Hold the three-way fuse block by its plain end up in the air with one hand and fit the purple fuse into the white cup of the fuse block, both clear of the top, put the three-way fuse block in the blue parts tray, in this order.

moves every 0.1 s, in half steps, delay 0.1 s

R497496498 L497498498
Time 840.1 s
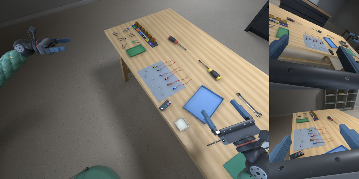C559 R577614299473507596594482528110e567701163 L402606391598507519520472406110e257651308

R497492498 L497492498
R498478499e503480502 L498480499e509488505
R499462497e502464501 L499464497e509472505
R498450496e503452502 L498450496e509460505
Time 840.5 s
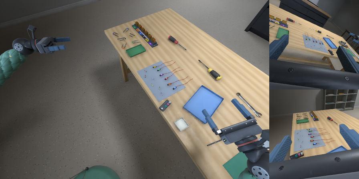C559 R577610299473507596594482528110e568697163 L402602391598507519520471406110e257647308

R497446498e507450504 L497448498e509458505
R497448498e507452504 L497450498e509460505
R498456499e503456502 L498456499e509464505
R498462499e502460501 L498462499e507468504
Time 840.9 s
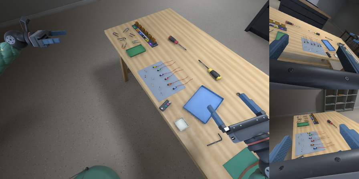C559 R577599299473507596594482528110e568687163 L402591391598507519520471406110e257637308

R497458498e501458503 L497458498e507466504
R497458498e499458502 L498460496e507466504
R498466496e496464500 L498468496e506470501
R498480496e498478499 L497482498e508484502
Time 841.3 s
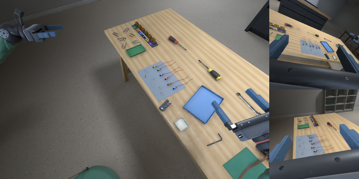C559 R577592299473507596594482528110e567679163 L402584391598507519520471406110e257629308

R497494498
L498498499
hold
hold
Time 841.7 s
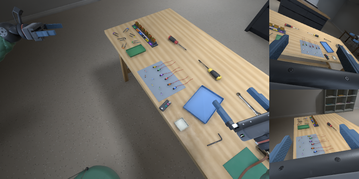C559 R577592299473507596594482528110e567678163 L402584391598507519520471406110e257628308

R482520506487504506460 L531518484490500505460
R467546515472508511460 L563540473478500513460
R462556519467512512460 L580548469473500517460
R465554519467512512460 L574546470473498517460
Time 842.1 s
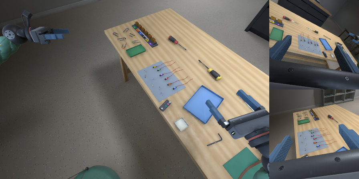C559 R571602303478524595597495524074e569673158 L416593386597519517523459412066e260622312

R462554517467512512464 L574548468473496517460
R460554516467514512500 L575548469472496518462
R463554515468516514500 L575548469473496517500
R465554516469518512500 L574548468475494518500e558458535
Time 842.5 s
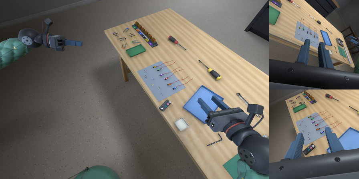C559 R563615307485545588599510512049e574664155 L433604380593534514532445423020e269613318

R462554517468518511500 L575548469475494518500e563454536
R463552515468518511500 L573544469475494518500
R463552515470520510500 L571546468475492518500
R464550513471522508500 L571544468475490518500
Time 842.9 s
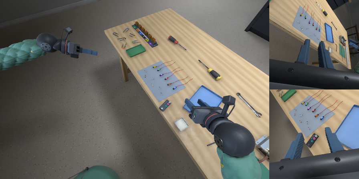C559 R556627311493563577598518494049e580652157 L449615374587549511544437436020e281603325

R461552514470522507500e538406526 L575548466477490519500
R461552514470522507500e538392537 L575548469477490519500
R461552514471524508500e536382545 L575548469477490519500
R464550513473524507500e534370549 L570546470480488518500
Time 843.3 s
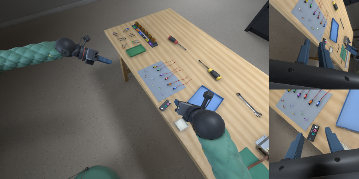C559 R549638314500577564595520475049e587632164 L464625368579560508556434450020e298596331

R465546511474522505500 L565540470481488516500
R469540509477522503500 L560536471482488515500
R473538507480520502500 L555536475483488516500
R470538507480522502500 L559534473485490517500
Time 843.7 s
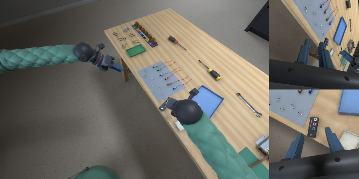C559 R542650317509588547587516454049e592603175 L480636362569572505569436467020e316592334

R471538508480522502500 L559536475485488517500
R470540510477524503500 L564540471483486516500e599492506
R469546509476526502500e468372621 L568544469482484517500
R468548506475528499500e463400627 L571544468483484520500
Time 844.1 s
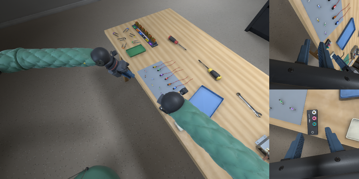C559 R537659319515594531578508438049e587571196 L493644357561580502578441481020e335589336

R471546506478526498500 L568542469484486518500
R482524503487516499500 L542522481491490511500
hold
hold
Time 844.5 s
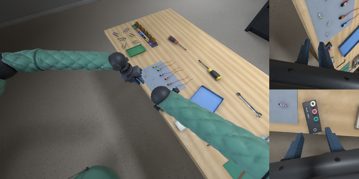C559 R533666320519597518569500428049e582561211 L503651353553585500585447491020e349588335

hold
R498496499
hold
hold
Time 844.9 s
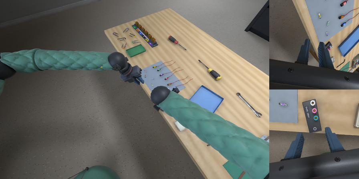C559 R533666320519597518569500428049e582561211 L503650353553585500584447491020e349588335

R499494497
R499494497
hold
hold
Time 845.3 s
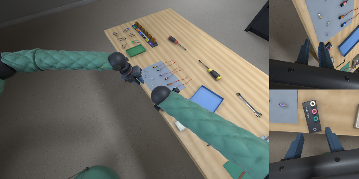C559 R533666320519597518569500428049e583561210 L503650353553585500584447491020e349588335

hold
R500516500
R502534501
R504536500498500499500
R503528499
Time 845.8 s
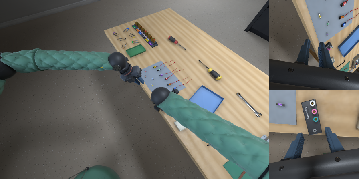C559 R534672321519597518569500428049e582562213 L503650353553585500584447491020e349588335

R499518497
R498510496
hold
hold
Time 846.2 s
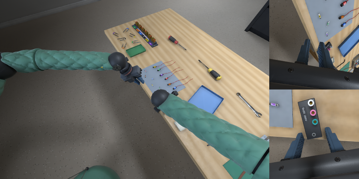C559 R534675320519597518569500428049e582563215 L503650353553585500584447491020e349588335

R498496499500500500460
R498496499500500500460
R497496498500500500460
R497496498500500500463
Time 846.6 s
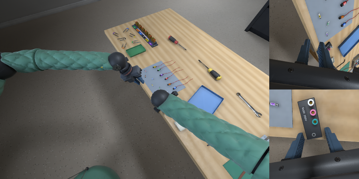C559 R534675321519597517569500428033e582563215 L503650353553585500584447491020e349588335

hold
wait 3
R498496496
R496494495
hold
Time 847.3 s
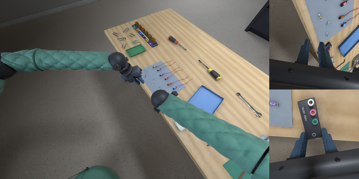C559 R534675320519597517569500428033e582563215 L503650353553585500584447491020e349588335

hold
hold
R498466499 L516504493496494507500
R499436497502498501500 L535512489489488514500
R500432493506492509500 L547516484488486516500
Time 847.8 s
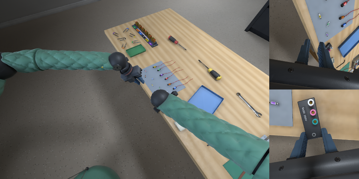C559 R534668320518597518570500428033e582562211 L507652352549587499587451497020e356588334

R502448489510486515500 L544516485491486515500
R503462488512480519500 L544514485490486517500
R502472489514478523500 L542514488490486517500
R502478489515478521500 L540516489491486515500
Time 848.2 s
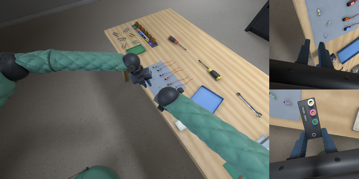C559 R534661318504596526577514438033e588575194 L516655350539592496592462508020e372588331

R502476489515478521500 L541516487491484515500
R501474487517478522500 L541514487492484516500
R502474485518478520500 L542514488492484516500
R504476486520478521500 L542518488492484516500
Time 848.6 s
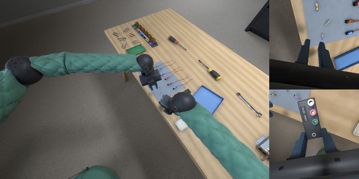C559 R535656316483592536582533454033e592599178 L526660348528596493594474521020e389589325

R503474488520478521500 L540522489494484517500
R501474487521478520500e491586462 L536528487494484517500
R499474486519478519500e489572468 L531528488495486516500
R499474486521480520500e486572468 L516516493
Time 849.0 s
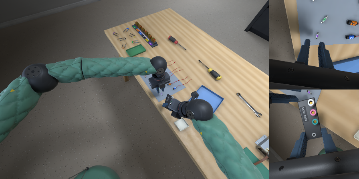C559 R536651314463581545582551474033e590621167 L535666345516598490593488534020e405593317

R502472485524480519500 L502504497501498503500
R502472485524480519500 L496496500
R501472487522482518500
R501482491514490511500
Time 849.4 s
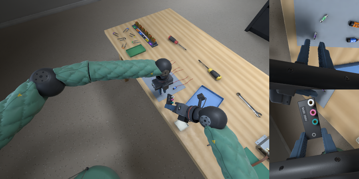C559 R537646311445567551576565496033e585638161 L536667345514599490593491536020e407594316

hold
L498496499
hold
hold
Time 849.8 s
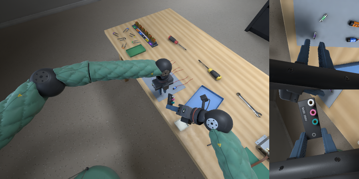C559 R537645311442563552574568500033e585640160 L536667345514599490593491536020e407594316

L498496496
L496494495
L494492494
hold
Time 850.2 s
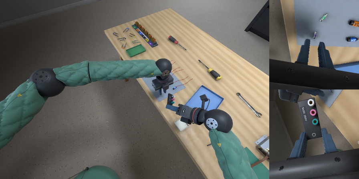C559 R537645311442563552574568500033e585640161 L536667344514599490593491535020e406593316

hold
hold
L501516498490500497500
L504534500483502494500
L502536501486502496500
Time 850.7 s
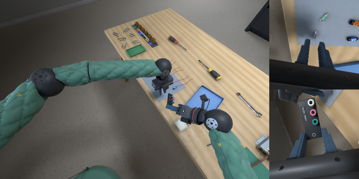C559 R537645310442563552574568500033e585640161 L537671345516597484593491536020e407599316

L499522497
L498510496
L497502498
hold
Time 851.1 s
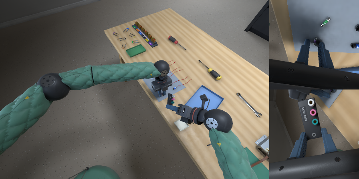C559 R537645311442563552574568500033e585640160 L537674345516597481593492536020e408601316

hold
L497500498500500500481
hold
hold
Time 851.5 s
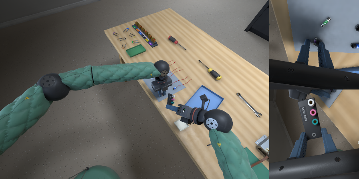C559 R537645311442563552574568500033e585640161 L537675345516597481593492536005e408602316

hold
hold
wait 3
R496494500504498500500 L498466499
R495494501507496500500 L498432496499498497500
